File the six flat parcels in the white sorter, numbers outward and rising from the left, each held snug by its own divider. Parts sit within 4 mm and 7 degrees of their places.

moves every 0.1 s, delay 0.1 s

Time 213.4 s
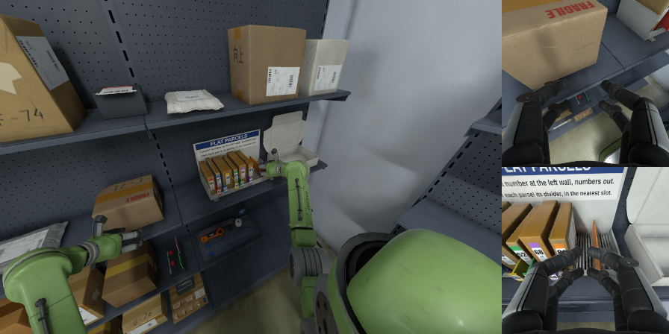C535 R520622424459556572587500550007t518488646i518511646m482510646r482489646e543615308 L398631334499567574600500501045t518531646i518470647m482469646r482531646e436636238 E471535

R506502503484500491500
R506503504484501491500
R505505506484500491500
R504508508485500492500
R503509508488500493500
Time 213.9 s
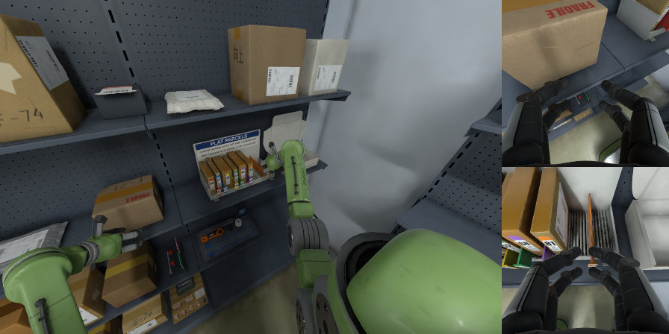C535 R523625427469578554587500550010t518487647i518513646m482513646r482487646e541600322 L398631333499567574600500501045t518531646i518470647m482469646r482531646e436636238 E471535

R502510506491500494500
R501510504494500496500
R500509503
R499505501
R499501499500500500500
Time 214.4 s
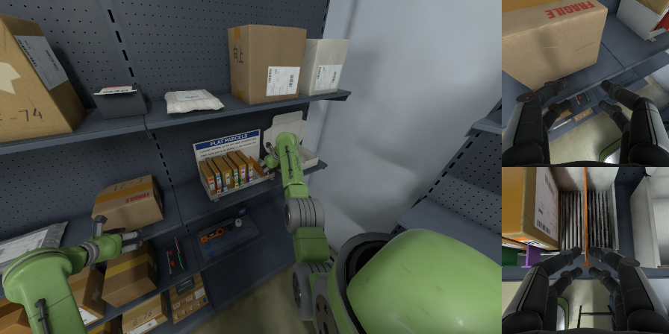C535 R524631430475587544587500550010t518487647i518513646m482513646r482487646e540595327 L399631333499567574600500501045t518531646i518470647m482469646r482531646e437636237 E471535

hold
R500499498
R500500498
R500504498
R500508498
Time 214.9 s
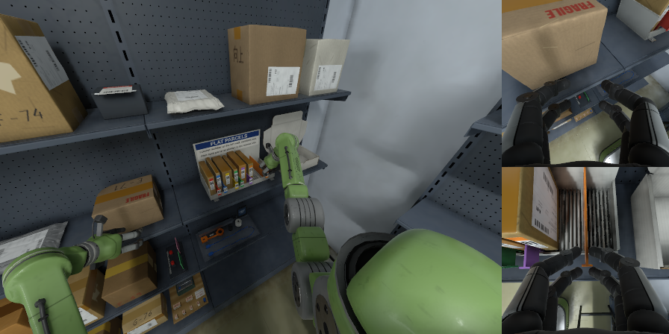C535 R524631430475587543587500550010t518487647i518513646m482513646r482487646e540596327 L398631333499567574600500501045t518531646i518470647m482469646r482531646e437636238 E471535

R500510498
R500509498
R499506499
R499503500
R499501500
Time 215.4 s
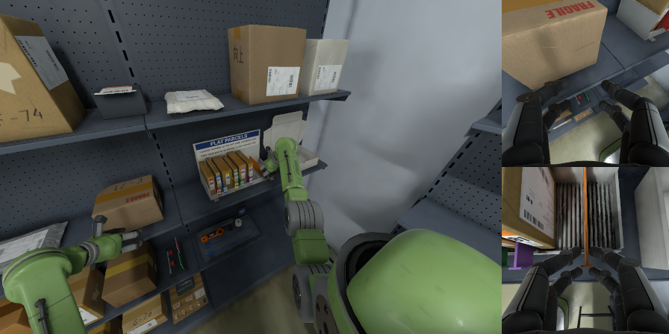C535 R524636430475587543587500550010t518487647i518513646m482513646r482487646e540598327 L398631333499567574600500501045t518531646i518470647m482469646r482531646e436636238 E471535

hold
hold
Rt500504499i500498500m500498500r500502500
Rt500506499i500496500m500496500r500505500
Rt500505500i500495500
Rt500504500i500495500m500496500r500505500
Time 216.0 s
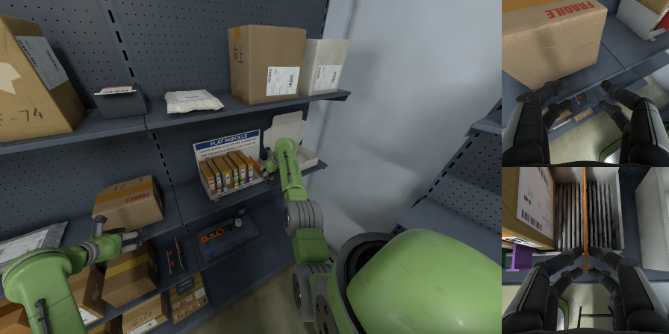C535 R523637430475587543587500550003t518491646i518511646m482511646r482490647e540598327 L398631333499567574600500501045t518531646i518470647m482469646r482531646e436636238 E471535

Rt500499500i500499500m500499500r500502499
Rt500510495i500485493m500485493r500516492
Rt500520489i500471483m500471483r500530482
Rt500522487i500468479m500467479r500534478
Rt500517490i500474484m500472484r500529483
hold
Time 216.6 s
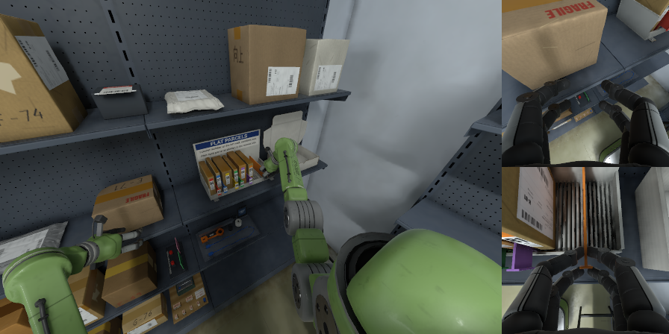C535 R523637430475587543587500550000t518494646i518508646m482510647r482490647e540598327 L398631333499567574600500501045t518531646i518470647m482469646r482531646e436636238 E471535

hold
R500492498
R500485497
R499481495502500500500
R498482492502500501500
R493485489503500501500t500519489i500471482m500468481r500532480
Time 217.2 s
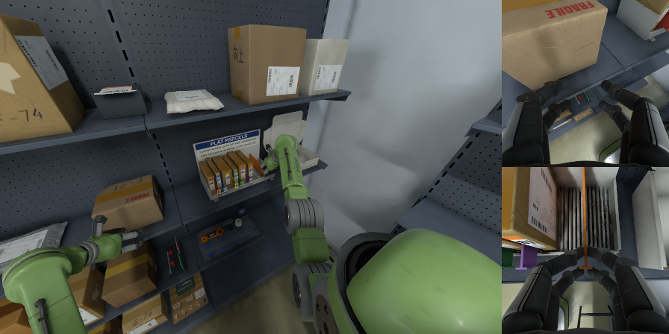C535 R523630429475586545587500550000t518494646i518508646m482510647r482490647e540596326 L398631333499567574600500501045t518531646i518470647m482469646r482531646e437636237 E471535

R488491486503500501500t500522487i500468479m500465478r500536477
R481497485t500524485i500465476m500462474r500539473
R477500486
R479501489
R484502492
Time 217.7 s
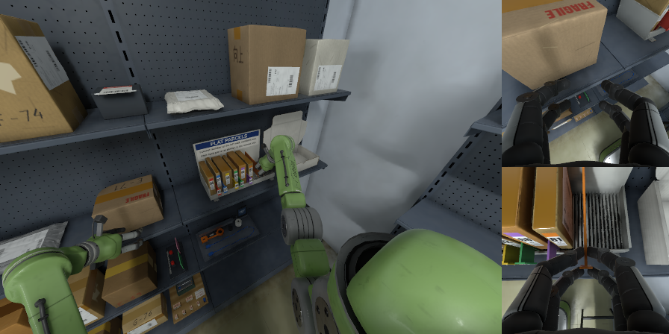C535 R515629423474585547587499550000t518494645i518508646m482510647r482490647e536600320 L398631333499567574600500501045t518531646i518470647m482469646r482531646e436636238 E471535

R491501495
R498499497
hold
hold
hold
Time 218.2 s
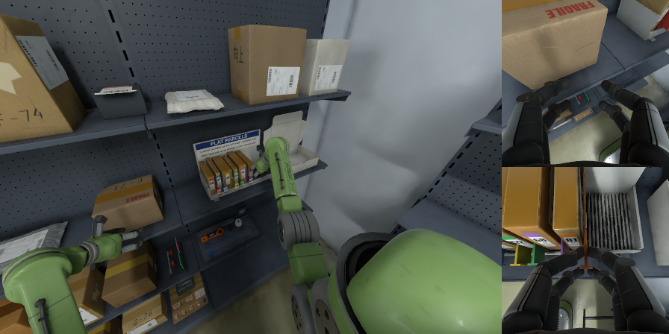C535 R512629422474585547587499550000t518494645i518508646m482510647r482490647e535600319 L398631333499567574600500501045t518531646i518470647m482469646r482531646e437636238 E471535

R498501499501500500500
R497503500502500499500e497507501 Le499499501
R497504499
R498504498
R499504498
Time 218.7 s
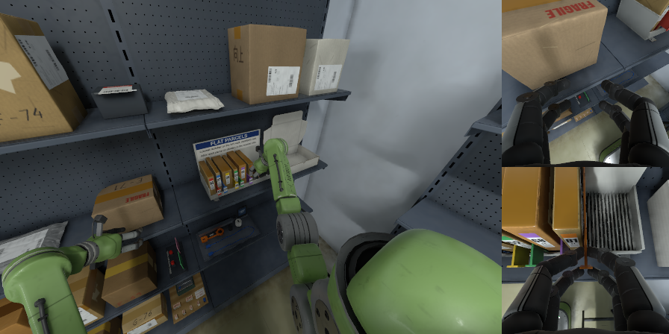C535 R511630422475584548587497550000t518494645i518508646m482510647r482490647e535602319 L398631333499567574600500501045t518531646i518470647m482469646r482531646e437635237 E471535

R500505499
R500505499499500499500
R500504499
R500504499
R500505499499500499500
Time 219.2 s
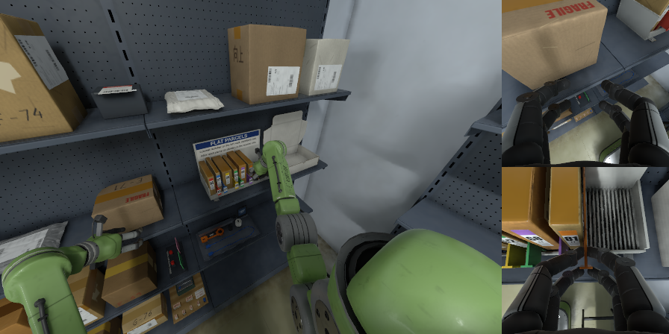C535 R511634422476585547587497550000t518494645i518508646m482510647r482490647e534603319 L398631333499567574600500501045t518531646i518470647m482469646r482531646e437635237 E471535

R500504499498500499500
R499503499498500499500t500520488i500469480m500465478r500535477
R499503499498500499500t500516491i500475485m500471483r500529482
hold
hold
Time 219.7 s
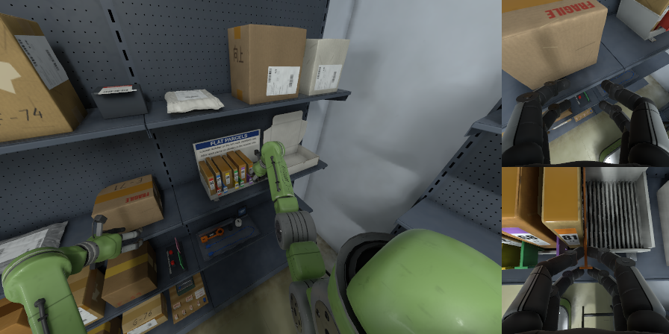C535 R510636422478587544587497550000t518494645i518508646m482510647r482490647e534602321 L398631333499567574600500501045t518531646i518470647m482469646r482531646e437635237 E471535

hold
Rt500509496i500485493m500483492r500517492
Rt500501500i500498500m500498500r500502500
Rt500499500i500501500m500501500r500499500
Rt500499500i500501500m500502500r500498500
Rt500498499i500502499m500503500r500497500
Rt500498499i500502499m500504500r500496500
Rt500497500i500503500r500496500
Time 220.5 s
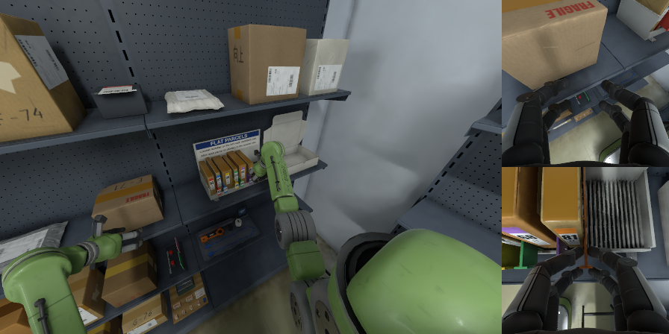C535 R510636422478587544587497550004t518490646i518511646m482513647r482487647e534602321 L398631333499567574600500501045t518531646i518470647m482469646r482531646e437635238 E471535

hold
Rt500497501r500499500
Ri500502500
hold
Rt500499500r500501499
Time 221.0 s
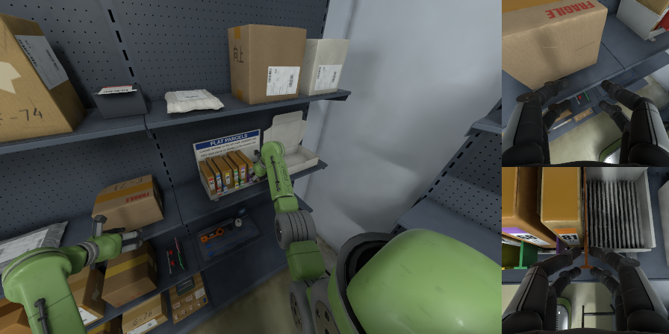C535 R510636422478587544587497550012t518487646i518514646m482515647r482486647e534602321 L398631333499567574600500501045t518531646i518470647m482469646r482531646e437635238 E471535

Rt500499500
hold
hold
R502491496
R504483492
R507481487
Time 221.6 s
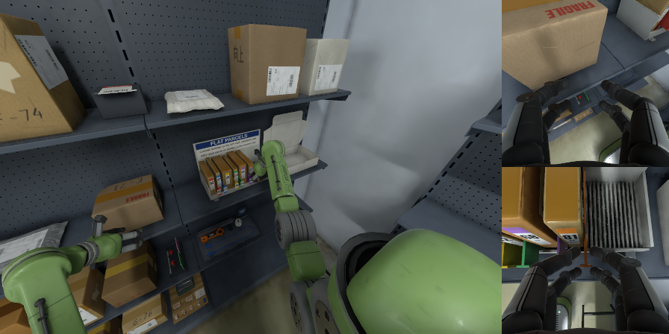C535 R512632420478587544587497550012t518486646i518514646m482515647r482486646e534601320 L399631333499567574600500501045t518531646i518470647m482469646r482531646e437635237 E471535

R510484482t500497500i500503500m500502499r500497500
R515486479502500501500t500491500i500509500m500508499r500491500
R521489477503500502500t500486500i500514500m500513500r500486500
R529490476505500503500t500485500i500516500m500516500r500484500
R535491476506500504500
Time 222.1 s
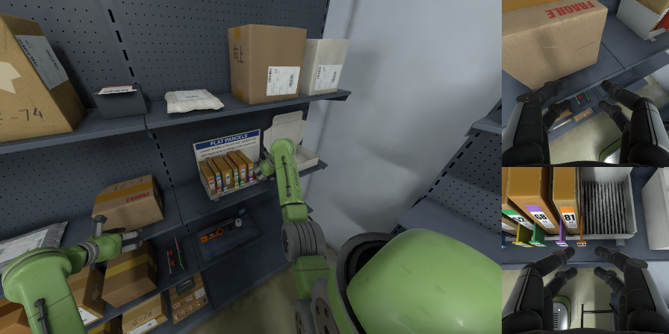C535 R523626410475583550587497549043t518470647i518529646m482529646r482471646e539604310 L399631333499567574600500501045t518531646i518470647m482469646r482531646e437635238 E471535

R536492476507500504500t500495500
R533493478507499504500
R526495483505499503500
R518497489503500502500
R508498494
